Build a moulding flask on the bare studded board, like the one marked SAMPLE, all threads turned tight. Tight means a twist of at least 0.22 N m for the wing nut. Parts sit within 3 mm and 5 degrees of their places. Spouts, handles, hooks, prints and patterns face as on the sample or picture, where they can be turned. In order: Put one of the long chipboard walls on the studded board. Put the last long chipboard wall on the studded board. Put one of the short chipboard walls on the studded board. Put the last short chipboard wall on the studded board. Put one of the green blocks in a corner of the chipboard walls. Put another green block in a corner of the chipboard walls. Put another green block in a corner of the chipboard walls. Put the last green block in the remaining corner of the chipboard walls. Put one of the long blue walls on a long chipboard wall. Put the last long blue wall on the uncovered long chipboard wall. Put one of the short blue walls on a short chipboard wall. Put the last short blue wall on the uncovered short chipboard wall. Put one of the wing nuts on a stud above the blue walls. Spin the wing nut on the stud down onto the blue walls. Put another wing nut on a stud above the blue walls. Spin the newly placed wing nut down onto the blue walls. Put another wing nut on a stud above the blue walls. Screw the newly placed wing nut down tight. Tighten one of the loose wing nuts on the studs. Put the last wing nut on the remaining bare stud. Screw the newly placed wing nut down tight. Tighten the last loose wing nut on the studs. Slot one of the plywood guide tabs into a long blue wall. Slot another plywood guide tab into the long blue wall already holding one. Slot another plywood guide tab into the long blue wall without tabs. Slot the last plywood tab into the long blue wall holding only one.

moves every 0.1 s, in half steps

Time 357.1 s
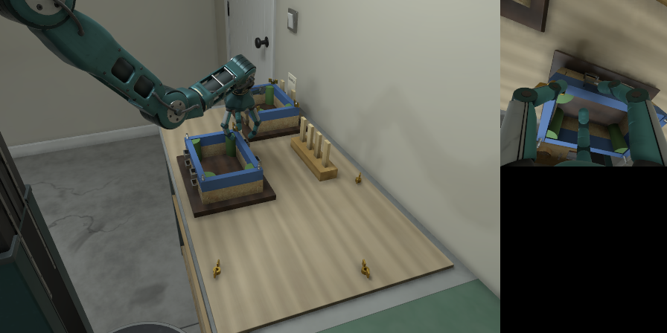C534 R490647508500600500515500401054t500463653i530517653m470517652e449593440

R459500497t500505499
R461500513t500504499
R469502528
R483502539t500498500
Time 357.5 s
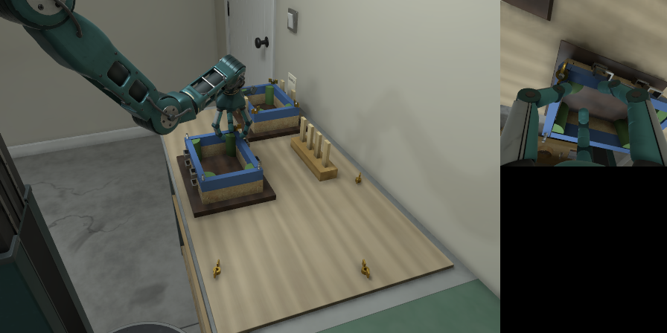C534 R483647510500600500515500401049t500471651i530517653m470517652e445595440

R500502541t500496501
R514500535t500495501
R524500525t500494501
R525500512t500495501
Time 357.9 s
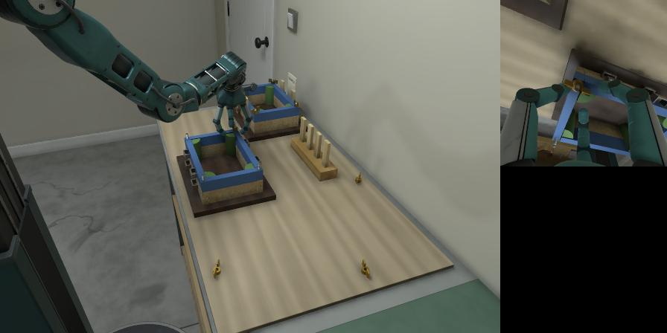C534 R485647517500600499515499401051t500468652i530517653m470517652e448589446

R521496503t500496501
R513486501t500497501
R506478500
R501474499t500501500
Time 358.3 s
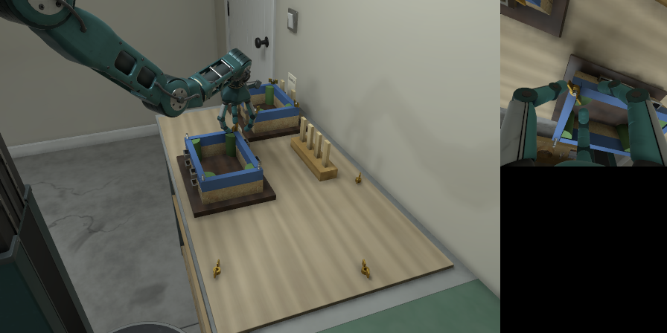C534 R488645517500600500515500401054t500462653i530517653m470517652e450588447

R501474499
R499484499t500502500
Rt500502500
hold
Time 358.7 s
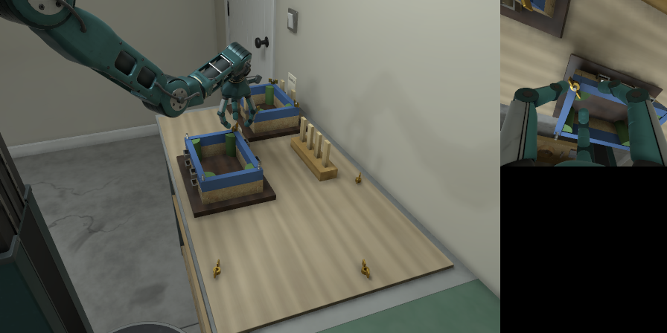C534 R488641517500600500515500401052t500465653i530517653m470517652e450588447

hold
hold
hold
R504496498501488499500t500507500i495497500m505497500
R507490495504476496500t500512500i490494500m510495500
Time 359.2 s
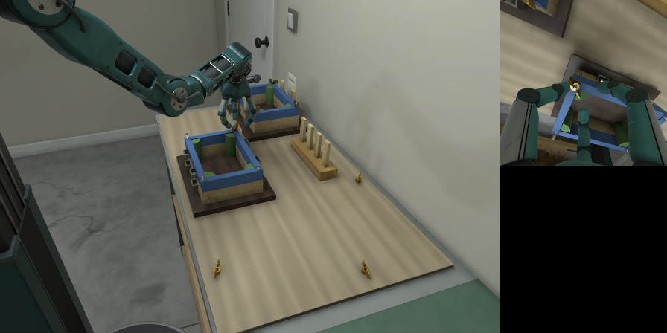C534 R488641517500600500519500402050t500467653i529517653m471517652e451588447

R517490491507464493500t500513499i489494500m510494500
R526492486508454491500t500506500i490494500m510494500
R536492479508450488500t500506500i495497500m505497500
R544494473505448486500i496498500m504498500
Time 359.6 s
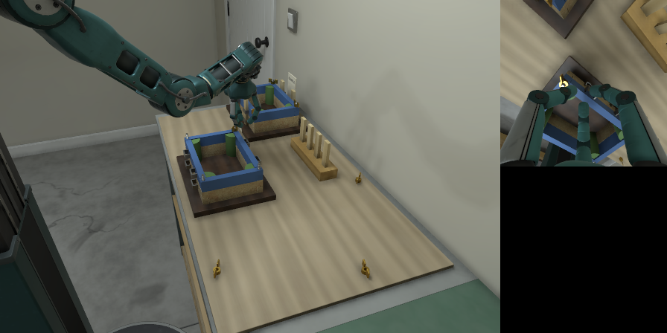C534 R495638513508599508553502415023t500480653i517510653m483510653e454587445

R550500470502446486500t500508497i491495496m508495496
R552502467501446484500t500501500i499499500m502499500
R555500464499448483500
R556502460498448482500
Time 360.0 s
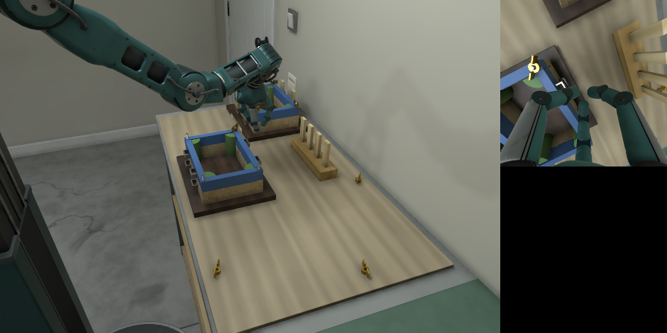C534 R507639506516598513582494443017t500483653i514508652m486508652e462582444

R558504455496448480500t500499500
R559504451494448480500
R559506448491448481500
R561506445489448482500
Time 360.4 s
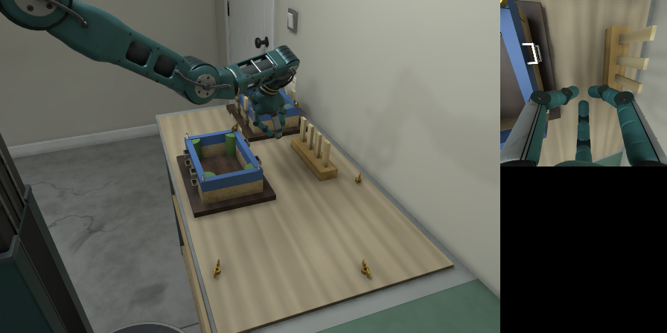C534 R520640494524596516596479480018t500482652i515509653m485509652e469577442

R560508441487448482500
R558508440485450481500
R557508435482450481500
R557506433482450481500
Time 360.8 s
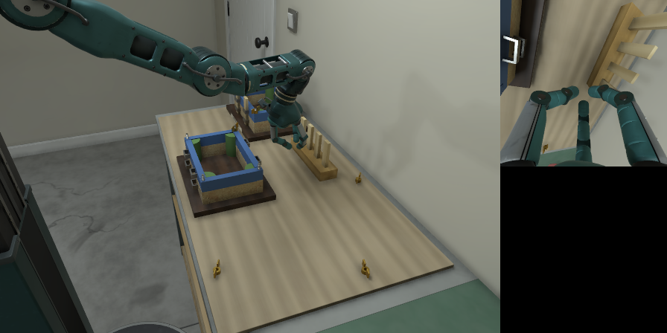C534 R533642480531594516592466521018t500482652i515509653m485509652e475572440

R552508431481452482500
R551510427477452484500
R549510426475450485500
R548510424477450487500
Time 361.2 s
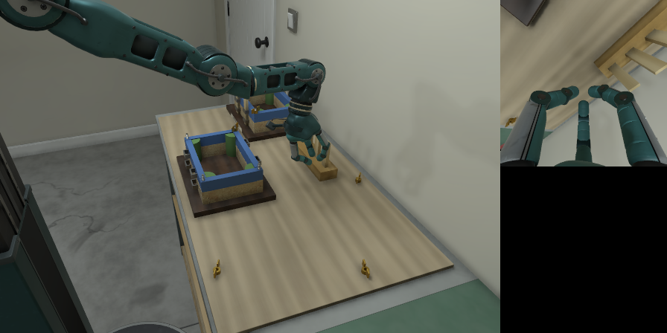C534 R544644464536592513572463558018t500482652i515509653m485509652e479570436

R544510423475452488500
R539510422474452490500
R536510422473452491500
R534512422471452493500
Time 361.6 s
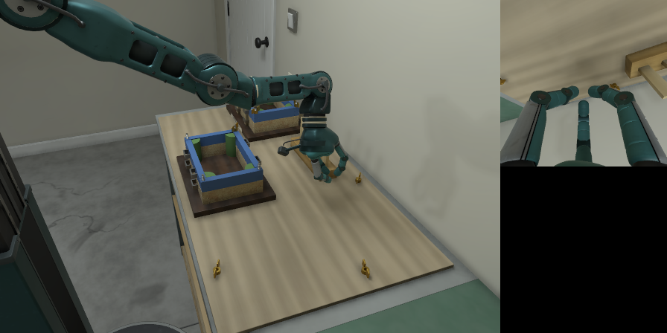C534 R553646446538592509543474586018t500482652i515509653m485509652e480573431

R532512424473452494500
R529512424474452495500
R527512424474452498500
R522512425475450501500
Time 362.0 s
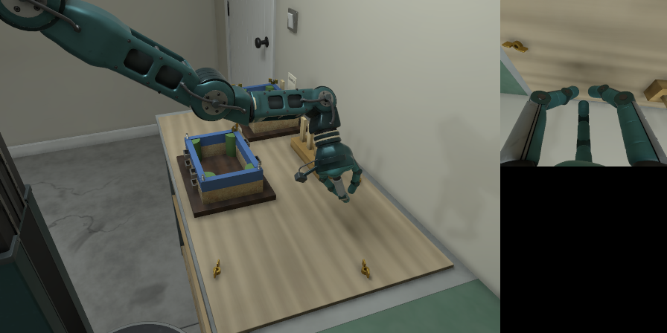C534 R559649429537593505507491599018t500482652i515509653m485509652e478578424

R520510428475450501500
R517512431476450502500
R514512434478450504500
R513512436479450505500
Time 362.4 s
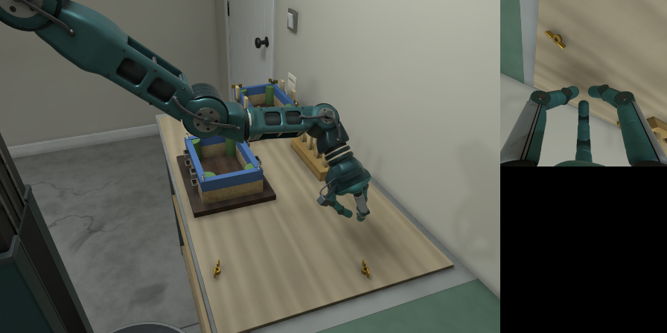C534 R563651413532595502469508595018t500482652i515509653m485509652e476583416

R512512440482448505500
R510512444482448505500
R508514447482448508500
R507512454485448508500
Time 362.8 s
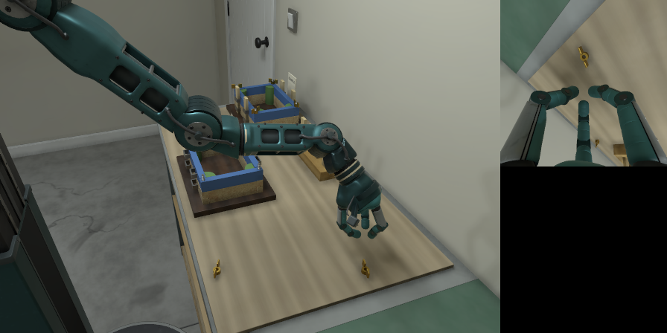C534 R565654401526597501434517573018t500482652i515509653m485509652e474586408

R504510463486452506500
R503508473489458506500
R501504484493466505500
R501502493494476503500
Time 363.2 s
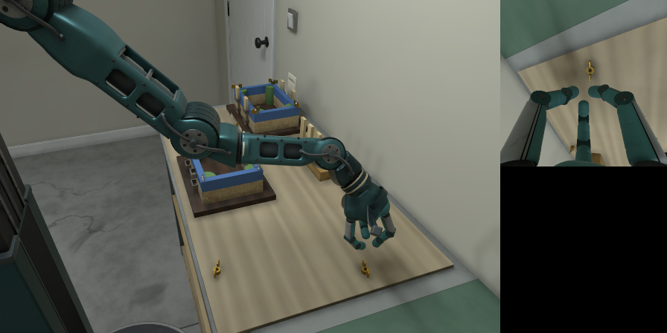C534 R565656396522598501415518549018t500482652i515509653m485509652e473587403

R500502497496488502500
hold
hold
hold
R500506500
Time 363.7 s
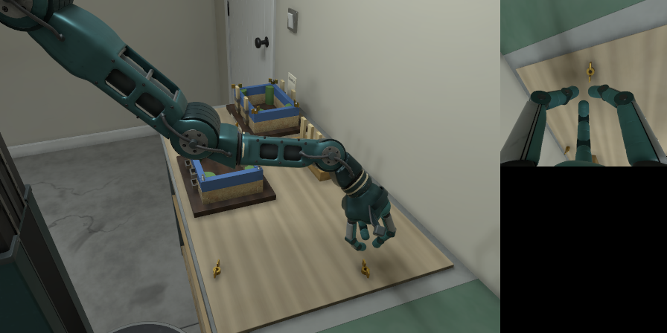C534 R565656396521598501413518546018t500482652i515509653m485509652e473587403

R500518500e500518500
R500530500e499536499
R499536501e499542499
R501528501e500532500
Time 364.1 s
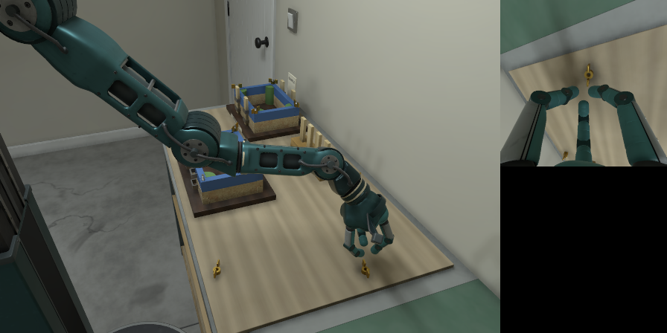C534 R565662396521598501413518546018t500482652i515509653m485509652e473593403

R500514500e500516500
R500502500
hold
hold
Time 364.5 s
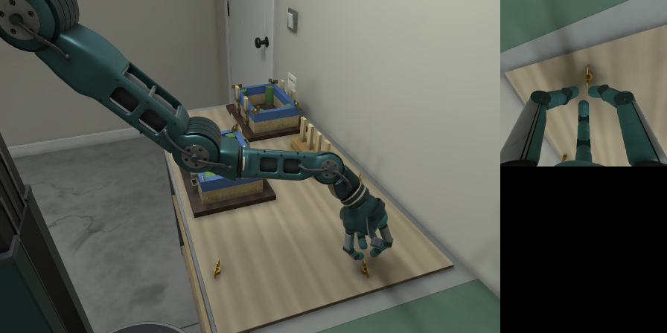C534 R565664396521598501413518546018t500482652i515509653m485509652e473595403

hold
R500506500501500501500
R500514500
R501520499
